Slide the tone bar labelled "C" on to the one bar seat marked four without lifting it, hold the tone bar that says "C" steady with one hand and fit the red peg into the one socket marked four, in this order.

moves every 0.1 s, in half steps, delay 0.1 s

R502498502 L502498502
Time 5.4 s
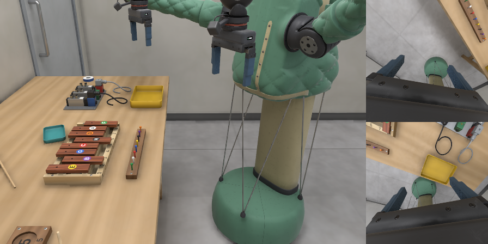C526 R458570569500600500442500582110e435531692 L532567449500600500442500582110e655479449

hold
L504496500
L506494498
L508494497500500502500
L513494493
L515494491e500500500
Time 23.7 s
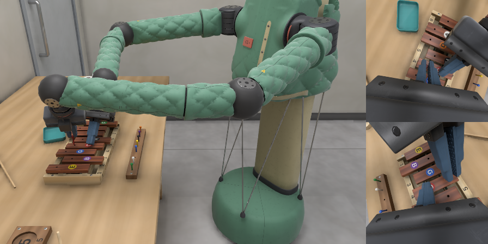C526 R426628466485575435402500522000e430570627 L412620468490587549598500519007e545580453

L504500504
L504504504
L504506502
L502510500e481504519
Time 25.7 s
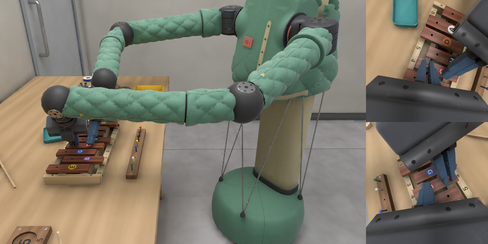C526 R426628466485575435402500522000e430570627 L412628468490587549598500519007e545583454

hold
L504498502
L504500502500500500513
hold
hold
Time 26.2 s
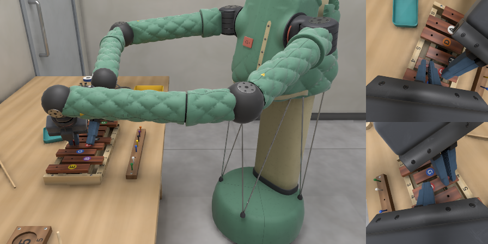C526 R426628466485575435402500522000e430570627 L412628468490587549598501519008e545583454

hold
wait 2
L502492502
L502486502
L502480502
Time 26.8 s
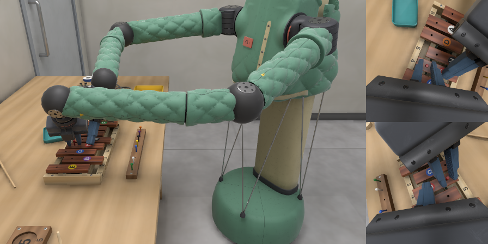C526 R426628466485575435402500522000e430570627 L413628468490587549598500519020e545583454

L502480502
hold
L502492500
L502496500
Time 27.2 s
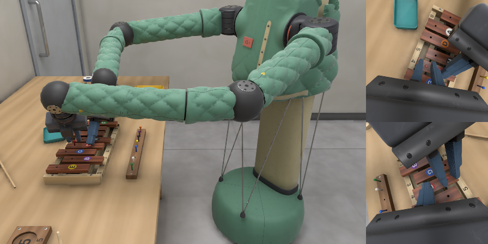C526 R426628466485575435402500522000e430570627 L413625469490587549598500519020e545582453

hold
L502498502500500500494
hold
hold
hold
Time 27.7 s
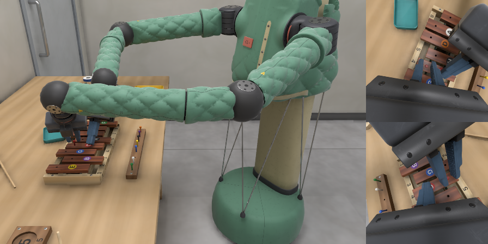C526 R426628466485575435402500522000e430570627 L412625469490587549598500519019e545582454

L502496500500500500486
hold
hold
hold
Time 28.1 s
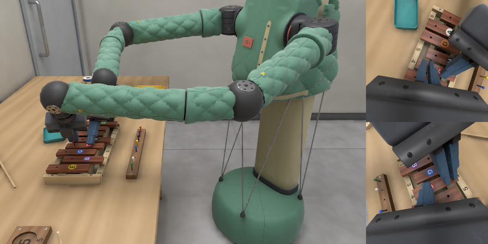C526 R426628466485575435402500522000e430570627 L412625469491587549598500519007e545582454

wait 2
L502496500504500500500
L502496500506500500500
L502500500
L502502500
hold
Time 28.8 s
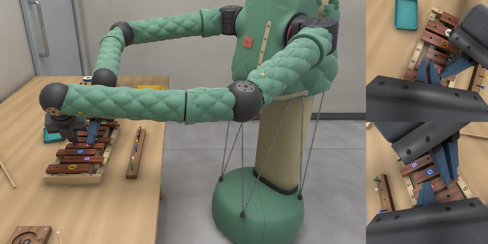C526 R426628466485575435402500522000e430570627 L412625468491585551598499519007e544583454

hold
hold
L502502500
L502508500
L502510502
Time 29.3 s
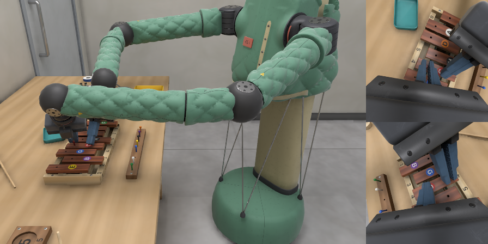C526 R426628466485575435402500522000e430570627 L412626468491585551598499519007e544583454

L502510502
L502512502
L502514502
hold
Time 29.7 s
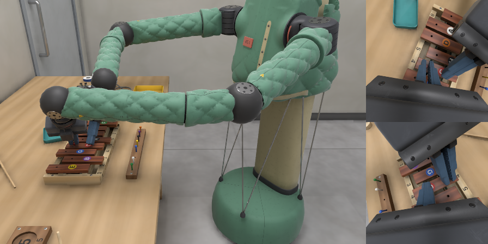C526 R426628466485575435402500522000e430571627 L412628468491585551598499519007e544584455

hold
L502502502e481498517
L502498502
hold
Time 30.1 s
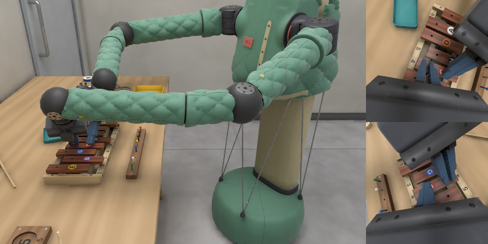C526 R426628466485575435402500522000e430571627 L412628468490585552598499519007e544584455

hold
hold
L502500502500500500513
hold
hold
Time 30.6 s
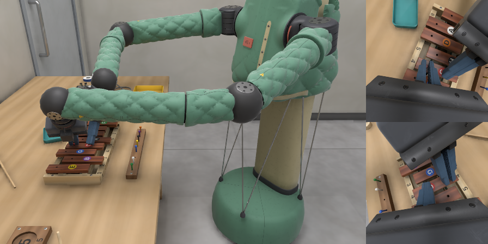C526 R426628466485575435402500522000e430571627 L412628468491585551598499519008e544583454

L502500500
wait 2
R502492502 L502486502
R504478502502500498510 L504470500498500500506
R507450511500500500508 L508438495
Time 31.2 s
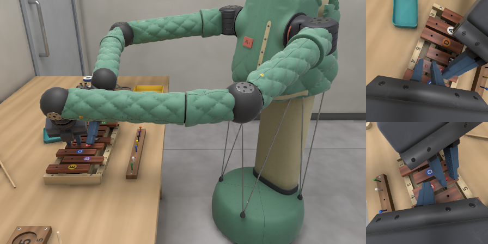C526 R426628466485575436402500522000e430570627 L412628468491585552598499519020e544583454

R512430523500500500522 L517414489500500500513
R523422544 L527404482e500458494
R533428561500500500530 L534414478500500500504
R533436567 L528434478
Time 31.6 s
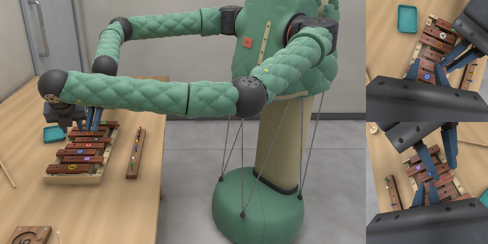C526 R428616470486575436402500522022e429564632 L415613466491585551598499519036e547577451

R530448558502500500504 L517460487
R519462540 L509482493
R514474525 L504492496
R509488511
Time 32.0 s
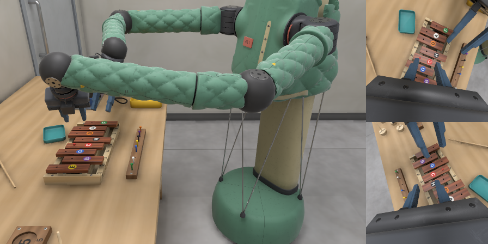C526 R433605482485575436403500522040e427558643 L419603462491586551598499519040e550572448

R504494504
hold
hold
hold
hold
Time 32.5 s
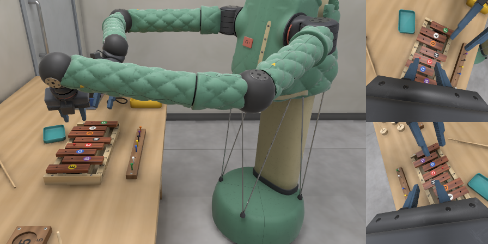C526 R434604483485576436402500522040e427558644 L419603463491586551598499519040e550572448

R504496498
hold
hold
hold
hold
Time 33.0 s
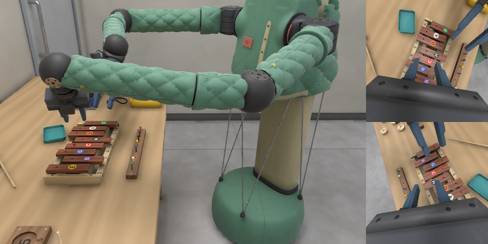C526 R434603483485576436402500522040e427558644 L419604462491586551598499519040e550572448

hold
hold
hold
hold
